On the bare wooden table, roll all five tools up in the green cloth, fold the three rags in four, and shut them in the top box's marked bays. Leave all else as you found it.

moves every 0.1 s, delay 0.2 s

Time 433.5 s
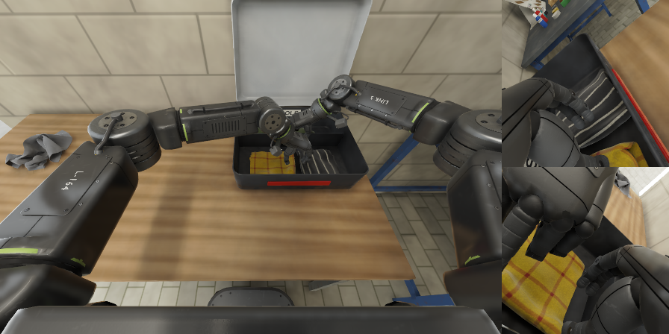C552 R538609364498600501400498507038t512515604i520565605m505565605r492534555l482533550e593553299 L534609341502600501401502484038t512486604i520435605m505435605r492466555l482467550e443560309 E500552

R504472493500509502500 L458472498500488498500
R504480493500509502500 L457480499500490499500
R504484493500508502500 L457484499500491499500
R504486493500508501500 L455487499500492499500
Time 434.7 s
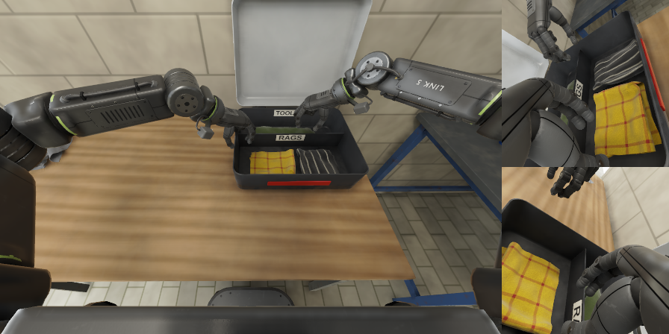C552 R543591358494600502406494534036t512515604i520564605m505563605r492534555l482533550e606542289 L490591341506600503412507454036t512485604i520436605m505436605r492466555l482467550e403548296 E500552

R501496491500506501500m500499500 L437497500500496500500t500499500i500501500m500501500
R502498492500505500500t500501500e503494496 L445498500t500496500i500502500m500502500e472501468
R501498494 L456498499t500501500i500499500m500500501
R501499496500502500500 L473499499m500499500
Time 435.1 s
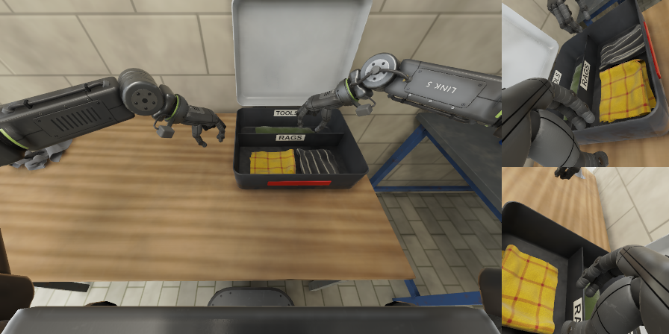C552 R543589356493600502409493541035t512515604i520563605m505562605r492534555l482533550e609540286 L470589341506600504414507449033t513483604i520438605m505437605r492466555l482467550e390549284 E500552

Rm500501500 Li500499500m500499500
hold
L499499500
hold
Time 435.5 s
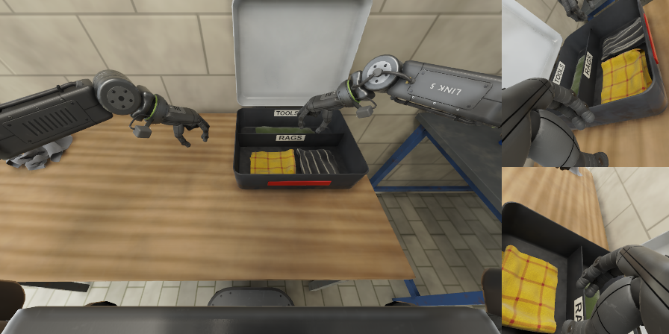C552 R544589355494600502410493543034t512516604i520563605m505562605r492534555l482533550e610539285 L462589341506600504414507449034t513484604i520437605m505437605r492466555l482467550e385550277 E500552

hold
hold
hold
L501500499
R501500499
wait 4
B500503500
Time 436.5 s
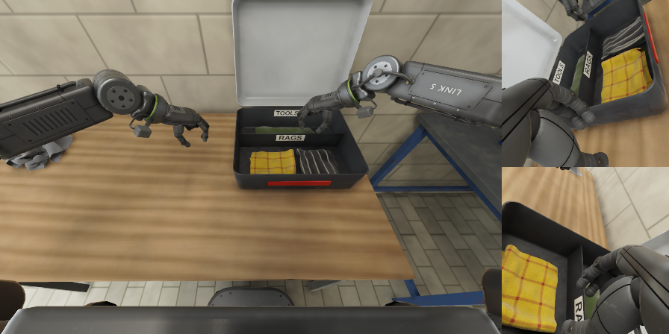C552 R544590355493600502410493543034t512516604i520563605m505563605r492534555l482533550e610539284 L462589341506600504414507449034t513484604i520437605m505437605r492466555l482467550e385550277 E500552

B500509500
B500516500
B500522500
B500528500
B500533500
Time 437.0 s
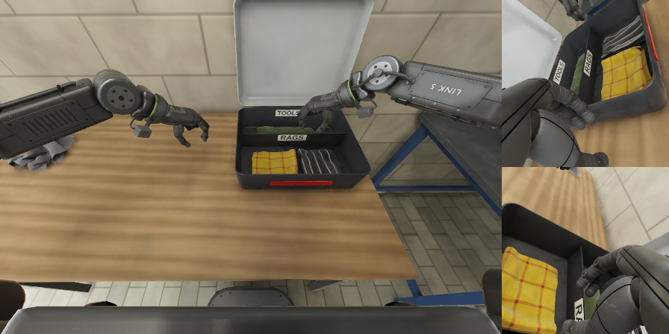C552 R544590355493600502410493543034t512516604i520563605m505563605r492534555l482533550e609539284 L461589341506600504414507449034t513484604i520437605m505437605r492466555l482467550e384550277 E500552

B500539500
B500544501
B500550501
B500554500
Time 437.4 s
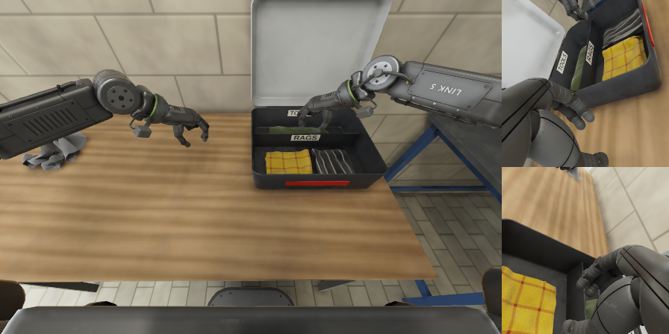C552 R544590355493600502410493543034t512516604i520563605m505563605r492534555l482533550e609539284 L461589341506600504414507449034t513484604i520437605m505437605r492466555l482467550e384550277 E500552

B500558500
B500561500
B500565501
B500568501
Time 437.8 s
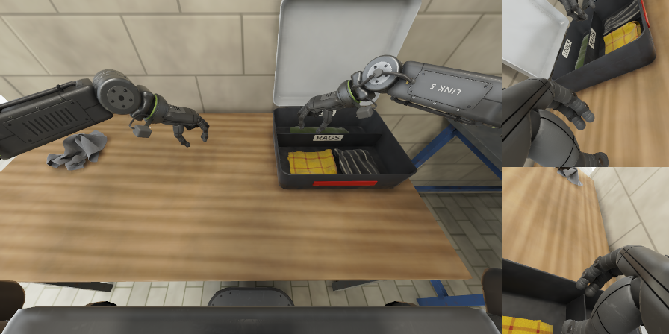C552 R544590355493600502410493543034t512516604i520563605m505563605r492534555l482533550e610539284 L462589341506600504414507449034t513484604i520437605m505437605r492466555l482467550e385550277 E500552

B500570501
B500571500
B500572500
B500573500
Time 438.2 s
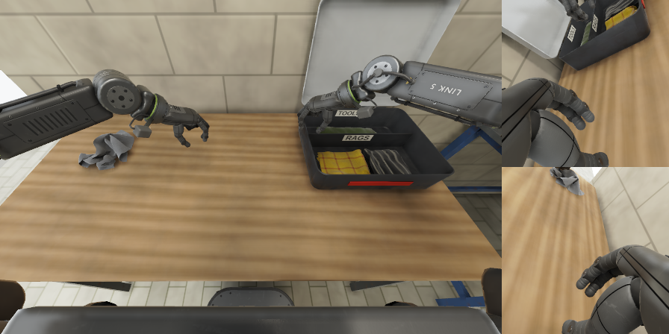C552 R544590355493600502410493543034t512516604i520563605m505563605r492534555l482533550e610539284 L462589341506600504414507449034t513484604i520437605m505437605r492466555l482467550e385550277 E500552

B500573500
B500573501
B500571501
B500569500
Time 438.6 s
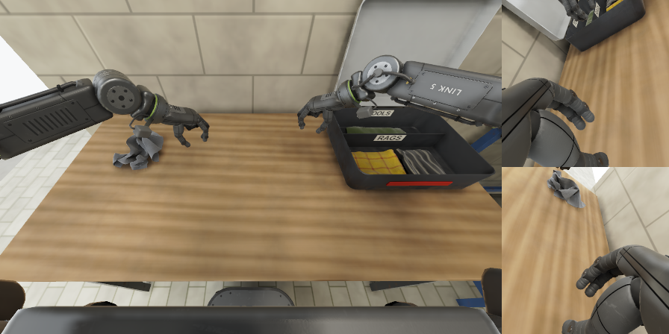C552 R544590355493600502410493543034t512516604i520563605m505563605r492534555l482533550e610539284 L462589341506600504414507449034t513484604i520437605m505437605r492466555l482467550e385550277 E500552

B500567500
B500564500
B500561501
B500557501
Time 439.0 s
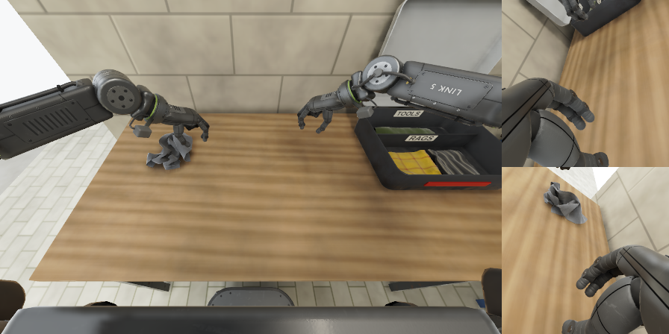C552 R544590355494600502410493543034t512516604i520563605m505563605r492534555l482533550e610539284 L462589341506600504414507449034t513484604i520437605m505437605r492466555l482467550e385550277 E500552

B500553500
B500548500
B500543500
B500538500
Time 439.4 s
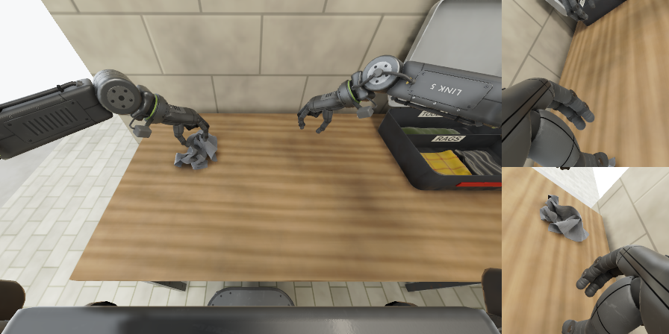C552 R544589355494600502410493543034t512516604i520563605m505563605r492534555l482533550e610539284 L462590341506600504414507449034t513484604i520437605m505437605r492466555l482467550e386550277 E500552

B500532500
B500526500
B500520500
B500514500
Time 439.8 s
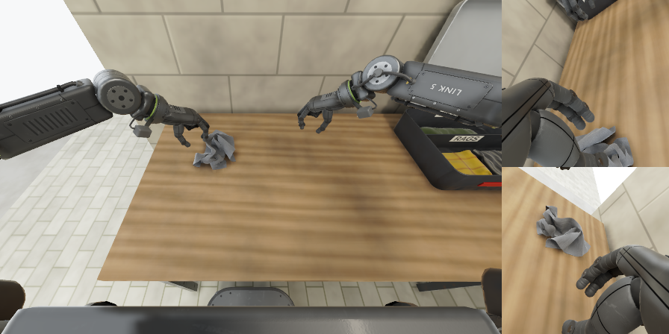C552 R544589355494600502410493543034t512516604i520563605m505563605r492534555l482533550e611539284 L462590341506600504414507449034t513484604i520437605m505437605r492466555l482467550e386550277 E500552

B500507500
hold
hold
L506502503500497500500
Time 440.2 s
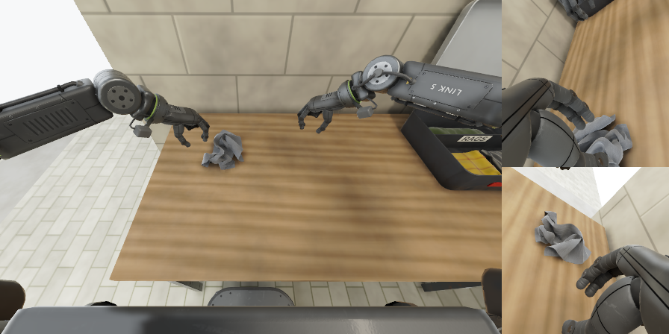C552 R544589355494600502410493543034t512516604i520563605m505563605r492534555l482533550e611539284 L462590341506600504414507449034t513484604i520437605m505437605r492466555l482467550e386550277 E500552

L510507508500493500500
L516513515500487500500
L522519520500483501500
L527524523500480501500
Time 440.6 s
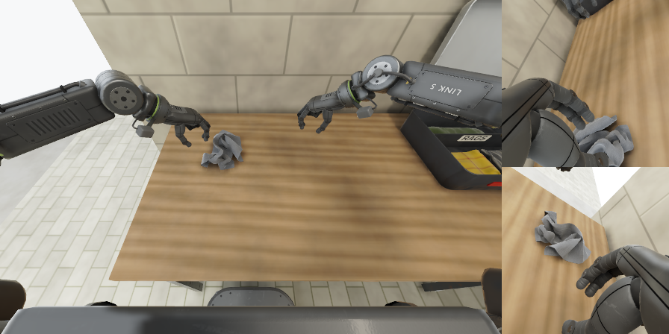C552 R544590355493600502410493543034t512516604i520563605m505563605r492534555l482533550e610539285 L463590342506600504416507447034t513484604i520437605m505437605r492466555l482467550e385550279 E500552

L529527525500479501500
L529530525500478500500
L528532524500478500500
L526534524500478500500
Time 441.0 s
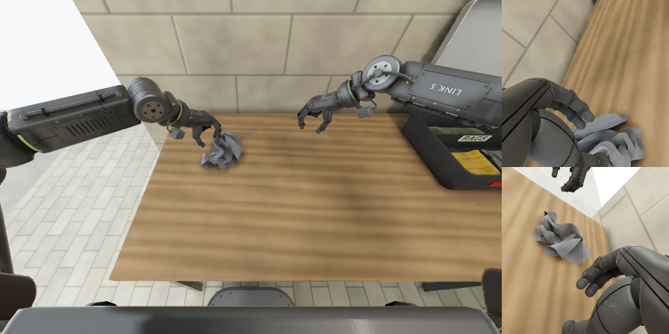C552 R544590355493600502410493543034t512516604i520563605m505563605r492534555l482533550e610539284 L470597349504600504428505431034t513484604i520437605m505437605r492466555l482467550e392551286 E500552

L526537524500478500500
L526540523501478500500e538521524
L525542522501478501500
L521538518501481501500
